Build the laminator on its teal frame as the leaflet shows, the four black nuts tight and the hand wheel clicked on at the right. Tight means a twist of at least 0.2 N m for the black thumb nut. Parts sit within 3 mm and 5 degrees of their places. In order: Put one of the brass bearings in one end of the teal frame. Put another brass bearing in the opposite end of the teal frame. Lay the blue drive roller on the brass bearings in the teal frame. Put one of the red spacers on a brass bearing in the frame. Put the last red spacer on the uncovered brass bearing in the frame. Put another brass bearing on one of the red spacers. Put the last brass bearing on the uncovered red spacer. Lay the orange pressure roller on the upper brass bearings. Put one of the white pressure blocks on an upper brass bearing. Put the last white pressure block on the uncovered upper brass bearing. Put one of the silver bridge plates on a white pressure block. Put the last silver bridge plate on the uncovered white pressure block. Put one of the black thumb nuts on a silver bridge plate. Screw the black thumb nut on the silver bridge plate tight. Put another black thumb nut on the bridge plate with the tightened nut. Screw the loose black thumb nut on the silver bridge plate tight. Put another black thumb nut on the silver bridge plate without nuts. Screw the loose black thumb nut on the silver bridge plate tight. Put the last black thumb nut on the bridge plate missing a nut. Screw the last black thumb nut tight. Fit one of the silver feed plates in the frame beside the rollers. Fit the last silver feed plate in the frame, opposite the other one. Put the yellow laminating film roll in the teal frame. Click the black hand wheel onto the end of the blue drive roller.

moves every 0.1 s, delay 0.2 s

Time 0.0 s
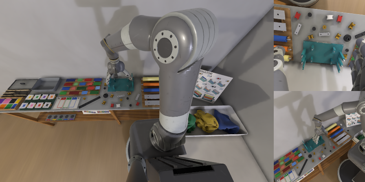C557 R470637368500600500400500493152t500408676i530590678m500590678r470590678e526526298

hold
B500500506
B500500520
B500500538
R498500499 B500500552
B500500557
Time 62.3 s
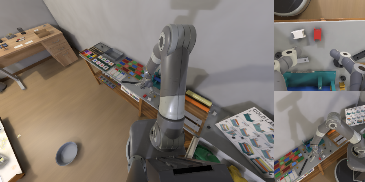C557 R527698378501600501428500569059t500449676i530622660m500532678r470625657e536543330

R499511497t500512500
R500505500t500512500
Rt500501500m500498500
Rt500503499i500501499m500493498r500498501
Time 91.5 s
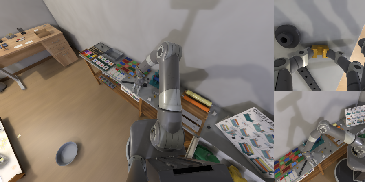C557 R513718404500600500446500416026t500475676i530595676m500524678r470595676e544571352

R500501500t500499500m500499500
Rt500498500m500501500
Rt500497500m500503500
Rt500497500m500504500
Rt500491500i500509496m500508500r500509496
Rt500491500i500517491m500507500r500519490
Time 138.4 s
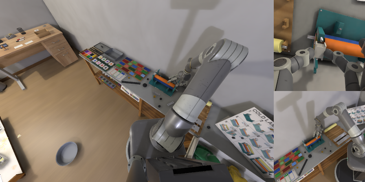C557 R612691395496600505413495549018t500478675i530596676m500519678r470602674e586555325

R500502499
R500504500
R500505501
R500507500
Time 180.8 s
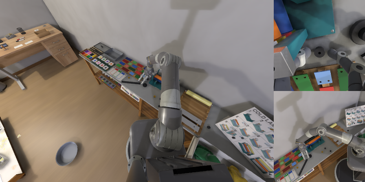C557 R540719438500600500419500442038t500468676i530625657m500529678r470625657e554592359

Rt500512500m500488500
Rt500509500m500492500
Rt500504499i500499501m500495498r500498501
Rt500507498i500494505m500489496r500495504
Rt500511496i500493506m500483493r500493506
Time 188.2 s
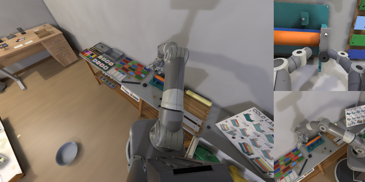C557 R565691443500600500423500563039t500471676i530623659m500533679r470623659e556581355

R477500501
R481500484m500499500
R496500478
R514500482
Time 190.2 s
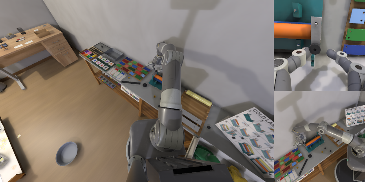C557 R561692446501600500423501563036t500467677i530625657m500527678r470623659e553582355

R523500498t500502499
R518500515
R503500522t500499500
R486501518t500499500m500494499
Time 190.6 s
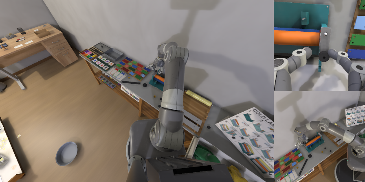C557 R565691443500600500423500563038t500471676i530625657m500532679r470623659e556581355

R477500501m500498500
R481499485
R496499478
R514500481t500504499
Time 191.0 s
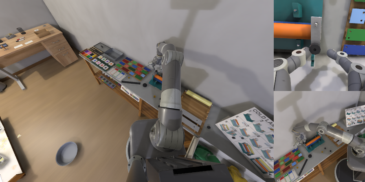C557 R561692446501600500423501563037t500467676i530625657m500527678r470623659e553582355

R523500498t500502500
R518500515
R503501522
R486501518m500494499
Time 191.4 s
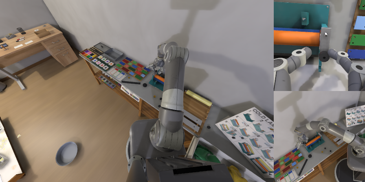C557 R565691443500600500423500563039t500470676i530625657m500532679r470623659e556581355

R477500501m500498500
R481499485
R496500478
R514500482t500504499
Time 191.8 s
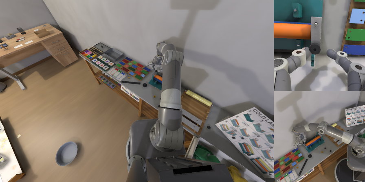C557 R561692446501600500423501563037t500467677i530625657m500527678r470623659e553581355

R523500498
R518500515t500501500
R503501522
R486501518m500494498
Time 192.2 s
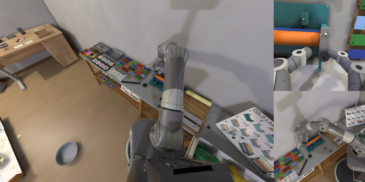C557 R565691443500600500423500563039t500470676i530625657m500532679r470623659e556581355

R477499501m500498499
R481499485
R496500478m500501500
R512500480t500504499
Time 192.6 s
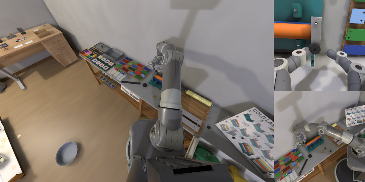C557 R561692446501600500423501563036t500467677i530625657m500527678r470623659e553581355

R515500488t500502499
hold
R501500499
Rm500496500
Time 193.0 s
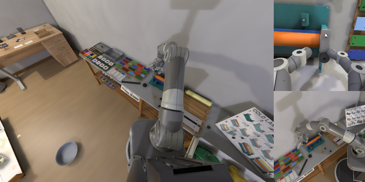C557 R563692440500600500423500563036t500471676i530625657m500530678r470623659e555576353

R503499501t500499500
R509499510
R513500519m500495499
R503501523
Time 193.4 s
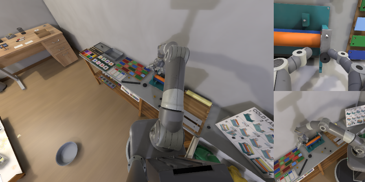C557 R563691441500600500423500563036t500471676i530625657m500530679r470623659e556578354

R487501519m500493498
R477500502m500498499
R481500485m500501500
R497500477t500503500
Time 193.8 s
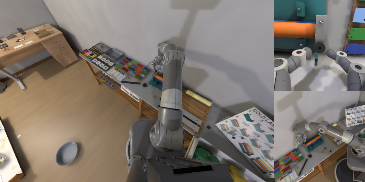C557 R562692448500600500423501564033t500469676i530625657m500525678r470623659e553585356

R514500481t500504500
R522499498m500501500
R518499515t500501500
R504501522
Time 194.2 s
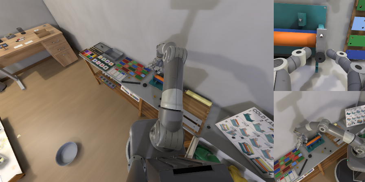C557 R563691441500600500423500563036t500470676i530625657m500529678r470623659e556578354

R486501518m500494499
R477500502m500498500
R481499485
R496500478
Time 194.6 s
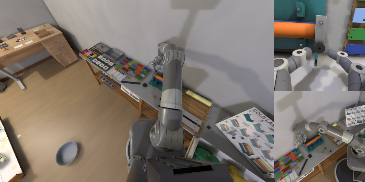C557 R562692448501600500423501563035t500469676i530625657m500527678r470623659e553585356

R514500481t500504499
R523500498
R518500515t500501500
R503501522
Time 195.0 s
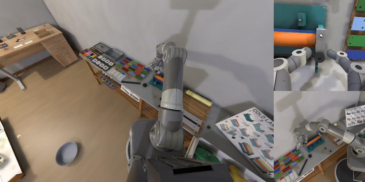C557 R563691441500600500423500563036t500470676i530625657m500529679r470623659e556578354

R486501518m500494499
R478500502m500498500
R481499485
R496499478m500501500
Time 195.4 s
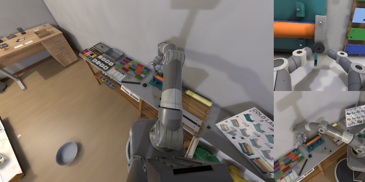C557 R562692448501600500423501563035t500469676i530625657m500527678r470623659e553585356

R513500481t500504499
R523500498t500502499
R519500515
R503501522m500496499
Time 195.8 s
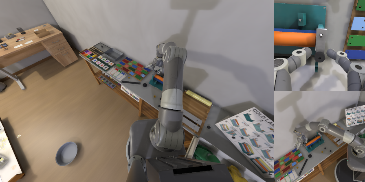C557 R563691441501600500423500563036t500470676i530625657m500529679r470623659e556578354

R486501518t500499500m500494498
R477499502m500498499
R481499485m500499500
R496500477
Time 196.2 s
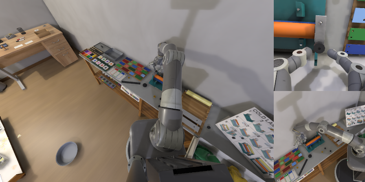C557 R562692448501600500423501564035t500469676i530625657m500528678r470623659e553585356

R514500481t500504499
R523500498
R518500515t500501500
R503501522
